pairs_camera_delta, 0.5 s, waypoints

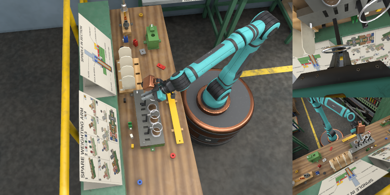R -12 -3 1352, -81 35 46, 13 89 -44, 11. Camera 2227, 0 -45 -89

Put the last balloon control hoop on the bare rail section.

position x=-2 y=+21 z=+24 rotation rx=-0.2 ry=-0.1 rz=-0.2 grip=-11
